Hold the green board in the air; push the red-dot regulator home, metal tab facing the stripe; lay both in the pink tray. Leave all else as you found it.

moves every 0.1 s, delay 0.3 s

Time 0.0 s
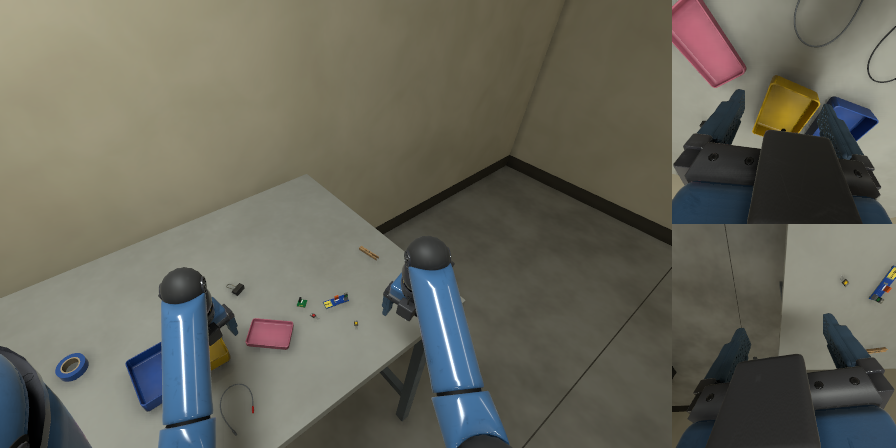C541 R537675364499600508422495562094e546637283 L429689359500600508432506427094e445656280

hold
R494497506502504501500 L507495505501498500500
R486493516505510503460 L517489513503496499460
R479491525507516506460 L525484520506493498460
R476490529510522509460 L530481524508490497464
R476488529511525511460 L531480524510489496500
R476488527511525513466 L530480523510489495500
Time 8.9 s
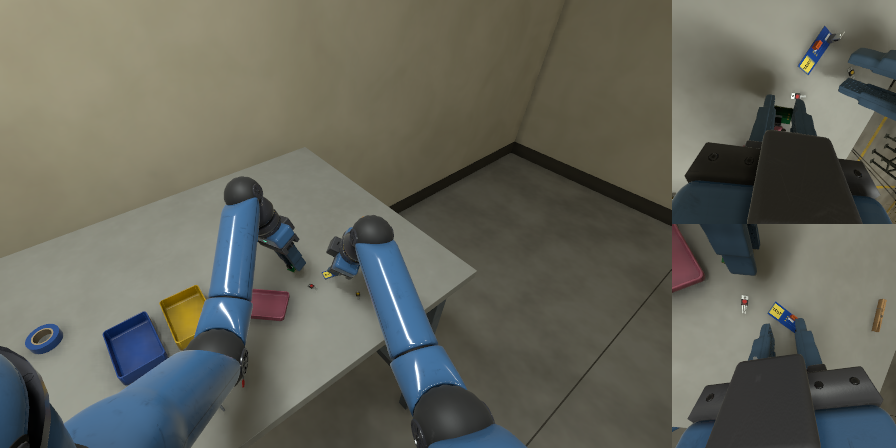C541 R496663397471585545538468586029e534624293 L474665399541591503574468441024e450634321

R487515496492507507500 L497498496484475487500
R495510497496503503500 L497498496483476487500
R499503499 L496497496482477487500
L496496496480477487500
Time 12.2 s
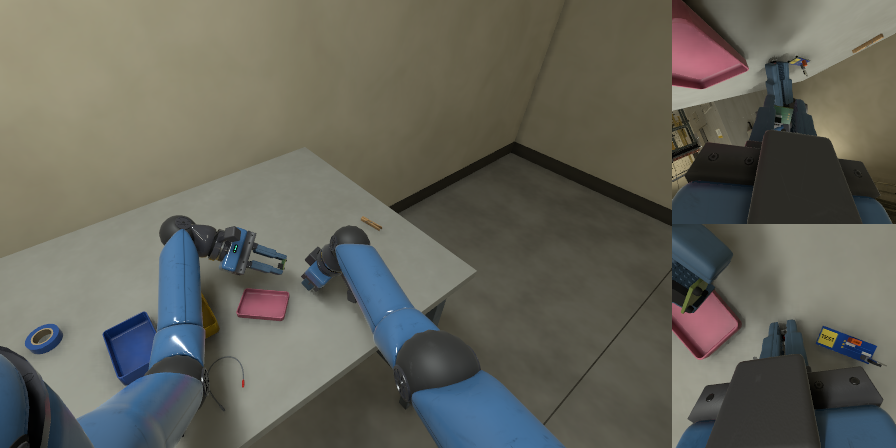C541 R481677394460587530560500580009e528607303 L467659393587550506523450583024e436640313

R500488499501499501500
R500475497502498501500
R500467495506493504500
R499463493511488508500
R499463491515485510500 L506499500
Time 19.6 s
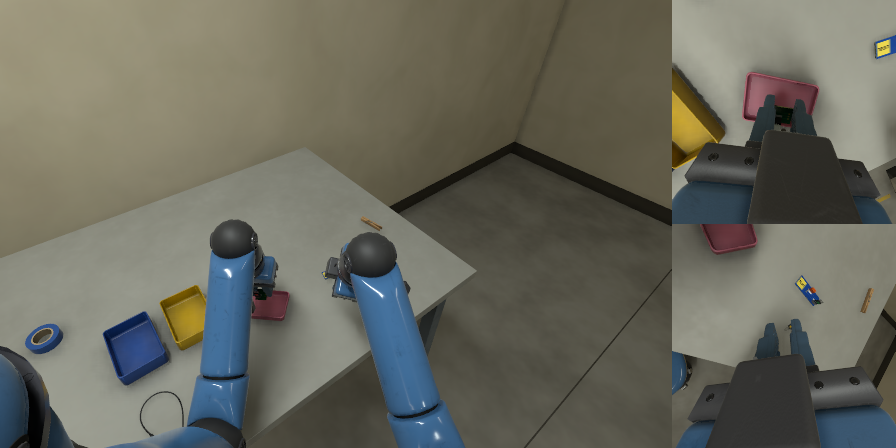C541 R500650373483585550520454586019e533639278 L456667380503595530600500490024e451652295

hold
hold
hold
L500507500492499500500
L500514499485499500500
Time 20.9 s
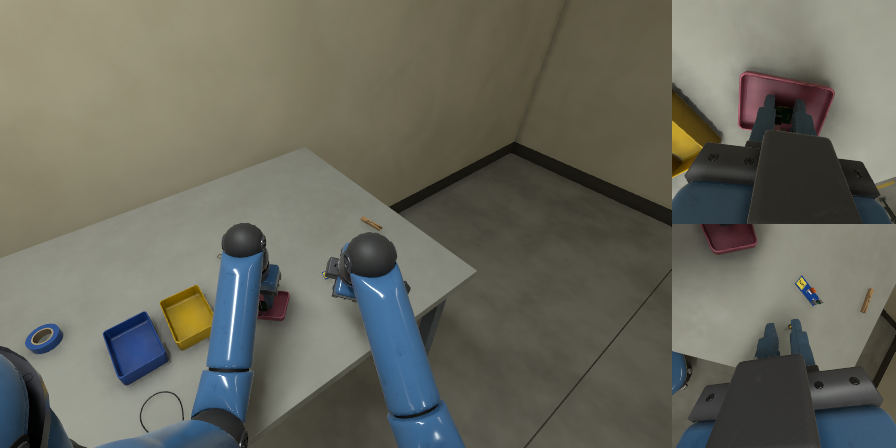C541 R500650373483585550520454586019e533639278 L456676380500599516599502490024e452651297

hold
hold
hold
hold
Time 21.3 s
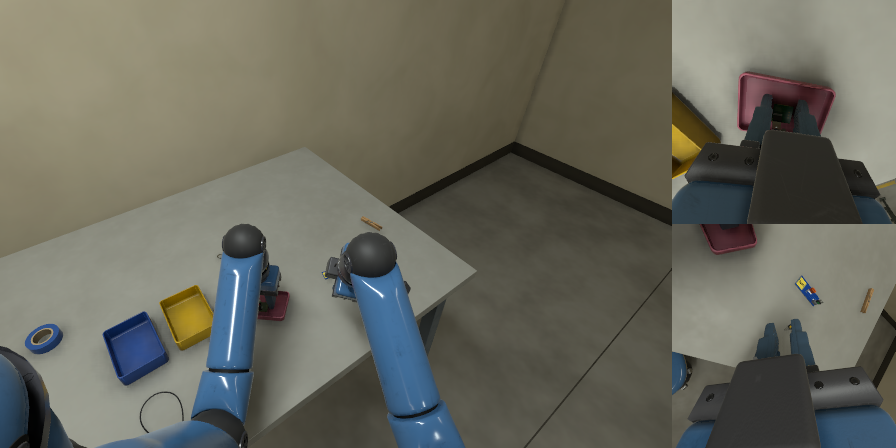C541 R500650373483585550520454586019e533639278 L456677379500599516599502490034e452651297

hold
L500494500502500500500
L501486501505500500500
L501478502509500500500
L500471502512501499500
L500466500514501498500
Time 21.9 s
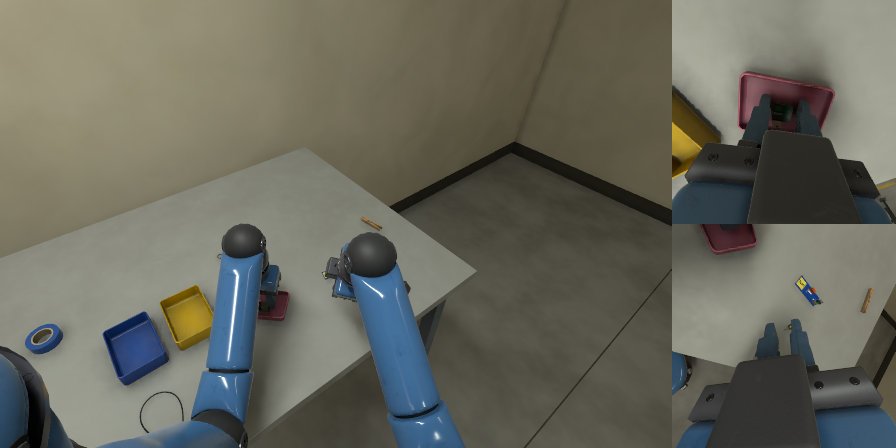C541 R500650373483585550520454586019e533639278 L456675379500598517599502490034e452651296

L500464497516500498500
L500467493517500498500
L500472490516500499500
L500480491512500499500
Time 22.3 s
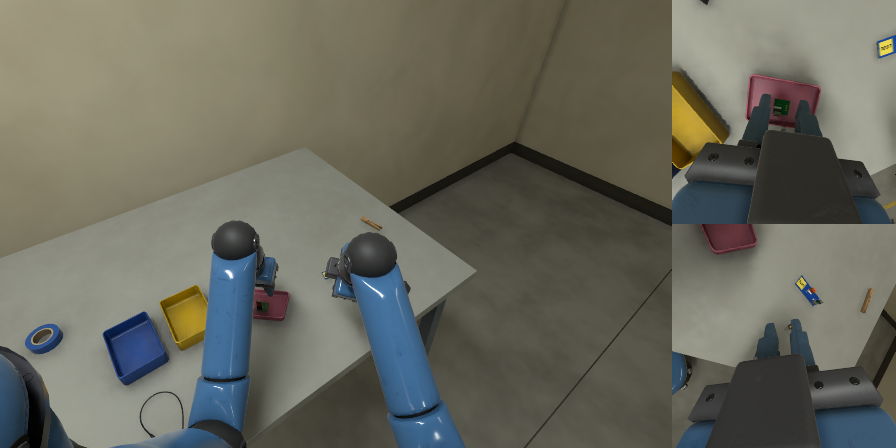C541 R500650373483585550520454586019e533639278 L456663380502594534599502489034e452652293

L500488493508500499500
L500495496
L500499499501500500500
hold
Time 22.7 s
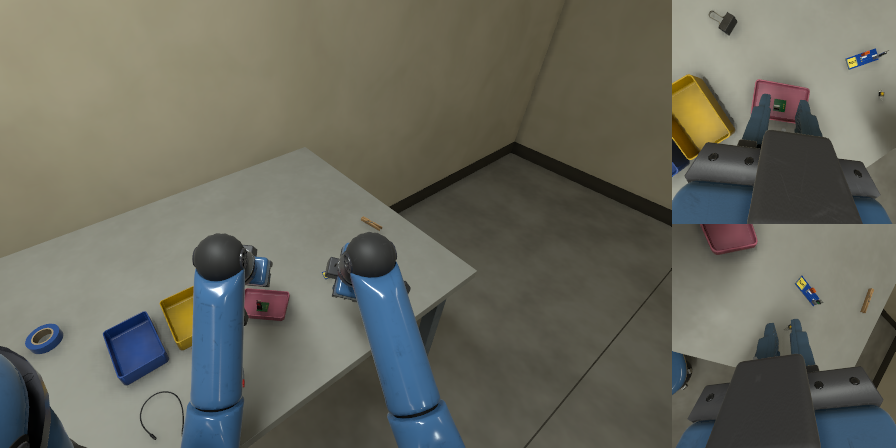C541 R500650373483585550520454586019e533639278 L456651377504583555599502490034e451655285

hold
hold
hold
hold
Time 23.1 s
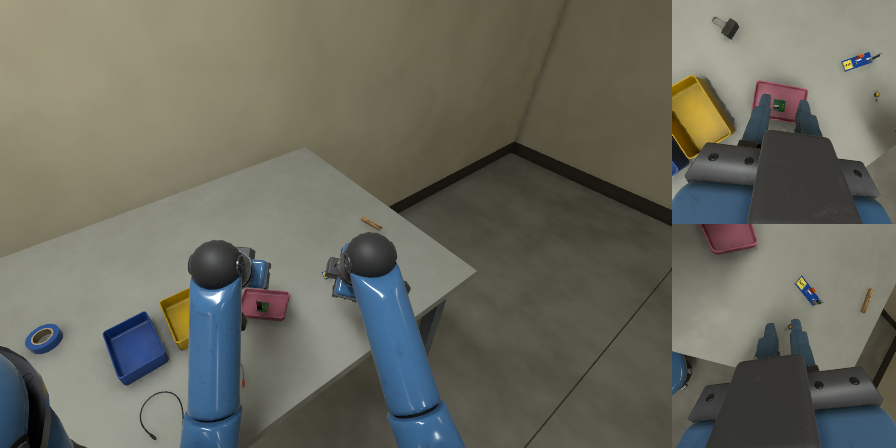C541 R500650373483585550520454586019e533639278 L456649375504581558599502490034e451656283

hold
hold
hold
hold
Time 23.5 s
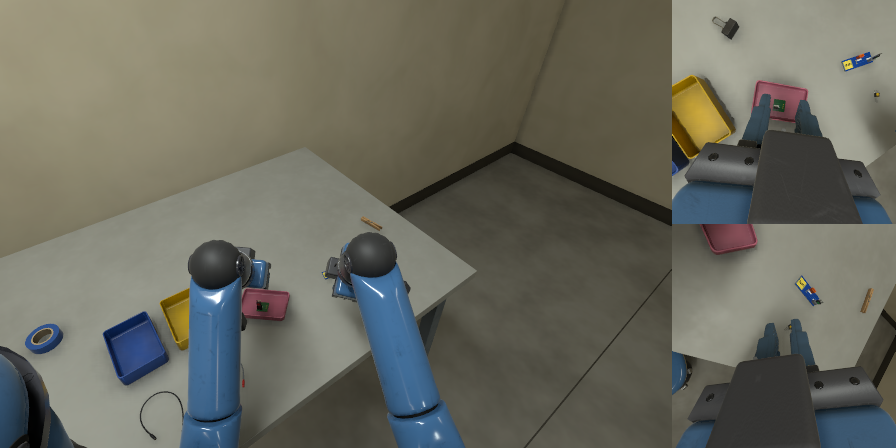C541 R500650373483585550520454586019e533639278 L456649376504581558599502490034e451656283

hold
hold
hold
hold
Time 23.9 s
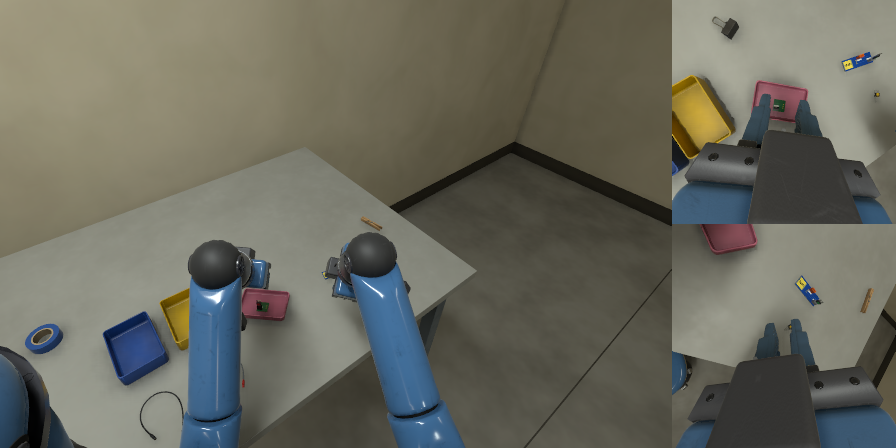C541 R500650373483585550520454586019e533639278 L456649375504582558599502490034e451656283

done
